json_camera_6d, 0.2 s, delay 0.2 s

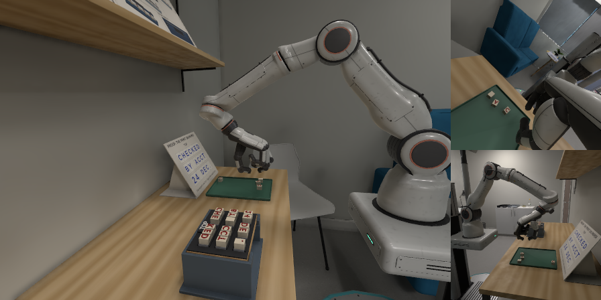R 112 91 854, 9 97 22, 100 -8 -4, 9, tips 24 45 154, 25 89 157, 9 62 105, -14 57 94, -30 55 85. Base. Camera 379, -3 -97 -24
{"arm": {"position": [0.112, 0.091, 0.854], "rotation": [0.018, -0.222, 0.975, 0.996, -0.079, -0.037], "gripper": 0.009, "thumb": [0.024, 0.045, 0.154], "index": [0.025, 0.089, 0.157], "middle": [0.009, 0.062, 0.105], "ring": [-0.014, 0.057, 0.094], "little": [-0.030, 0.055, 0.085]}, "base": [0.000, 0.000, 0.000]}

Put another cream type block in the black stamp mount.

{"arm": {"position": [0.138, 0.108, 0.928], "rotation": [-0.043, -0.238, 0.970, 0.995, -0.101, 0.019], "gripper": 0.009, "thumb": [0.024, 0.045, 0.154], "index": [0.025, 0.089, 0.156], "middle": [0.009, 0.062, 0.105], "ring": [-0.014, 0.058, 0.093], "little": [-0.030, 0.055, 0.085]}, "base": [0.000, 0.000, 0.000]}
